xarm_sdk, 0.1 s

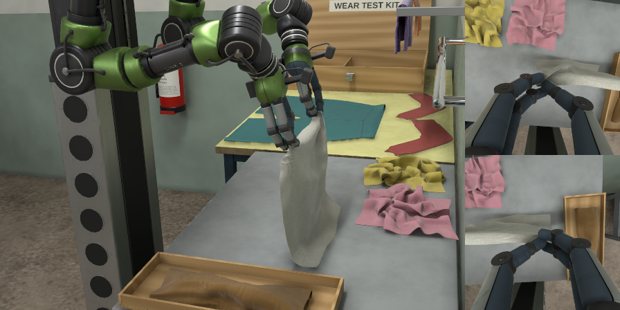R 383 -167 1054, 29 0 -96, -1 -100 0, 0, tips 0 -2 141, 12 2 144, -12 4 145. L 384 67 1054, 30 0 -96, -1 -100 0, 0, tips 0 6 145, 12 -6 147, -12 3 145. Base. Camera 628 -1185 1405, -32 89 -34, 95 32 -5
right.set_servo_cartesian([382.8, -167.2, 1054.1, -179.8, -17.0, -0.4])
right.set_gripper_position(0)
right.move_thumb(0.0, -2.5, 141.0)
right.move_index(11.5, 2.2, 143.5)
right.move_middle(-11.5, 4.0, 144.8)
left.set_servo_cartesian([384.2, 66.5, 1054.3, 179.9, -17.2, -0.4])
left.set_gripper_position(0)
left.move_thumb(0.0, 6.3, 144.6)
left.move_index(11.5, -6.1, 146.9)
left.move_middle(-11.5, 2.7, 145.0)
base.move(0.0, 0.0, 0.0)

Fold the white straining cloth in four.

right.set_servo_cartesian([351.0, -166.3, 1025.6, -179.8, -14.0, -0.4])
right.move_thumb(0.0, 9.3, 134.4)
right.move_index(11.5, -7.8, 138.5)
right.move_middle(-11.5, -8.5, 138.2)
left.set_servo_cartesian([352.4, 66.5, 1025.8, 179.9, -14.2, -0.4])
left.move_thumb(0.0, -14.1, 133.5)
left.move_index(11.5, 12.4, 138.0)
left.move_middle(-11.5, 16.6, 137.0)
base.move(0.2, 0.0, 0.0)
